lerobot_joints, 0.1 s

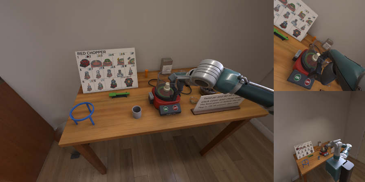R joints 91 77 -84 123 59 -67 55, 524 -277 184, 14 0 -99, 99 -6 14, 40, tips 12 20 124, 24 74 125, 7 75 125, -10 43 56, -22 42 51. Torso joints 685. Base. Camera 135 -21 554, 74 -11 -67, -15 -99 -1
{"j1.pos": 91.1, "j2.pos": 77.2, "j3.pos": -83.6, "j4.pos": 122.6, "j5.pos": 58.9, "j6.pos": -67.1, "j7.pos": 54.7, "grip.pos": 41, "thumb_x.pos": 11.6, "thumb_y.pos": 19.6, "thumb_z.pos": 123.9, "index_x.pos": 24.1, "index_y.pos": 73.6, "index_z.pos": 125.2, "middle_x.pos": 7.3, "middle_y.pos": 74.8, "middle_z.pos": 125.3, "ring_x.pos": -9.9, "ring_y.pos": 43.3, "ring_z.pos": 55.9, "little_x.pos": -21.9, "little_y.pos": 41.6, "little_z.pos": 50.6, "t1.pos": 685.4, "forward.pos": 0.0, "left.pos": 0.0, "turn_left.pos": 0.0}

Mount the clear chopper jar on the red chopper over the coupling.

{"j1.pos": 91.1, "j2.pos": 75.8, "j3.pos": -83.6, "j4.pos": 123.2, "j5.pos": 57.7, "j6.pos": -69.0, "j7.pos": 57.5, "grip.pos": 26, "thumb_x.pos": 25.6, "thumb_y.pos": 70.6, "thumb_z.pos": 98.8, "index_x.pos": 21.2, "index_y.pos": 46.5, "index_z.pos": 116.2, "middle_x.pos": 5.3, "middle_y.pos": 47.5, "middle_z.pos": 113.8, "ring_x.pos": -10.0, "ring_y.pos": 43.5, "ring_z.pos": 55.8, "little_x.pos": -21.6, "little_y.pos": 41.6, "little_z.pos": 50.6, "t1.pos": 685.3, "forward.pos": 0.0, "left.pos": 0.1, "turn_left.pos": 0.0}
